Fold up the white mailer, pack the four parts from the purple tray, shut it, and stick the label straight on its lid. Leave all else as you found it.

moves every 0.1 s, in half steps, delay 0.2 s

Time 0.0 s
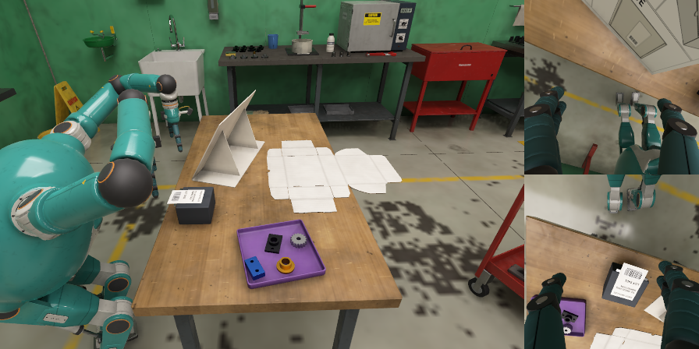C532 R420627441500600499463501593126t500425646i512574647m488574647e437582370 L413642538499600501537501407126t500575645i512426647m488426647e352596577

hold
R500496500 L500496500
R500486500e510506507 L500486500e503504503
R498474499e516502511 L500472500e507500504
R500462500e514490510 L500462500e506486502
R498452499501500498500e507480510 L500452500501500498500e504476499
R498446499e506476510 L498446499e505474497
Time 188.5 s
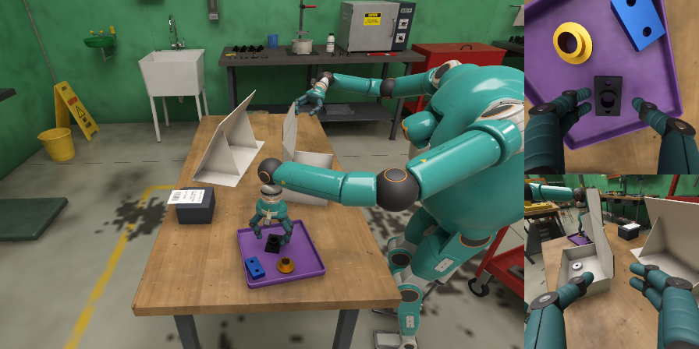C532 R549624564450538422416500554050t500466645i512533646m488533647e652611600 L507668419500600500403500525057t500538646i512463647m488464647e572599383

hold
Lt500496500i500504500m500504500
Lt500495500i500505500m500505500
Lt500495500i500505500m500505500
Lt500495500i500505500m500505500
Lt500495500i500505500m500505500
Lt500495500i500505500m500505500
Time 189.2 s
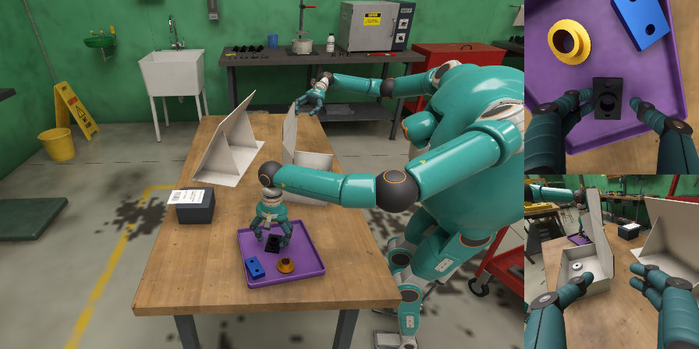C532 R549624564450538422416500554050t500466645i512533646m488533647e652611600 L507669419500600500403500525048t500533646i512468647m488468647e572599383

Lt500495500i500505500m500506500
Lt500495500i500505500m500506500
Lt500495500i500505500m500501500
Lt500495500i500505500
Lt500495500i500505500
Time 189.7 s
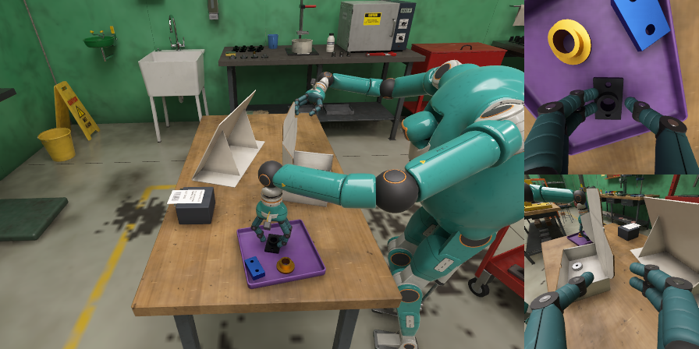C532 R549624564450538422416500554050t500466645i512533646m488533647e652611600 L507669419500600500403500525034t500526646i512475647m488475647e572599383

Lt500495500i500505500
Lt500495500i500505500
Lt500495500i500505500
Lt500498499i500502499m500503499
Lt500495497i500504498m500505498
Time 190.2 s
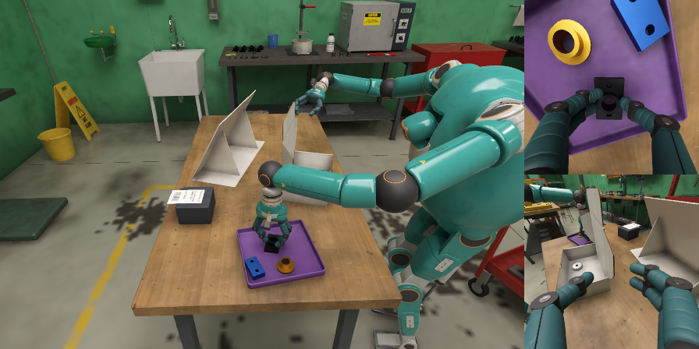C532 R549624564450538422416500554050t500466645i512533646m488533647e652611600 L507669419500600500403500525024t500519646i512481647m488475647e572599383

Lt500493497i500506498m500507499
Lt500491497i500507498m500506499
Lm500506499
Lt500491497m500507498
hold
Li500507498
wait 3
L500474500e498480492
L502444501
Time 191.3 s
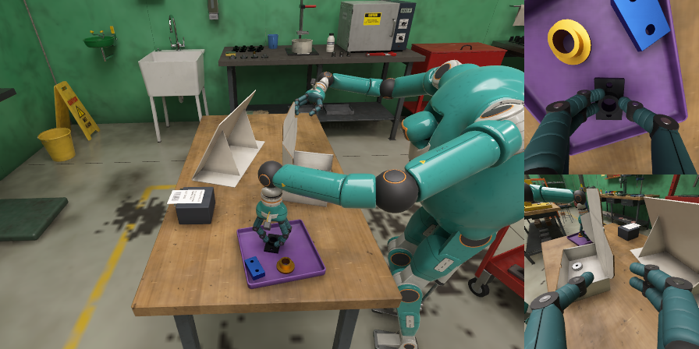C532 R549624564450538422416500554050t500466645i512533646m488533647e652611600 L507669419500600500403500525022t500518645i512483646m488476646e572599383

L506416507500496500500t500491497
L519410516499490498500t500489496i500508497m500508498
L536432534500478500500t500488496i500509497m500509498
L553464550500468500500t500488495m500510497
L560484554499464498500
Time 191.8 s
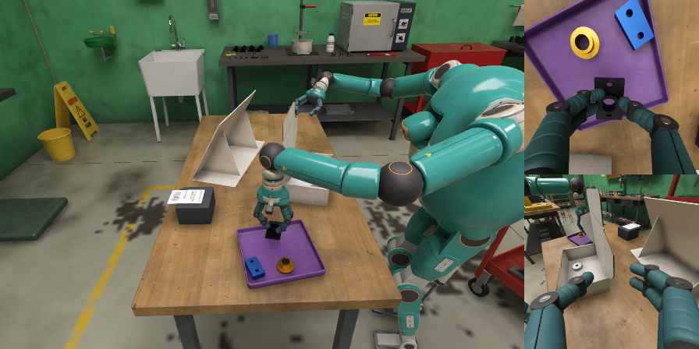C532 R549624564450538422416500554050t500466645i512533646m488533647e652611600 L510651422500600500402500520021t500518645i512483646m488476646e571590379

L559484557499462498500
L559486559500462500500
L559488559500462500500
L557488557502462499500
L553488560502460499500e491500521
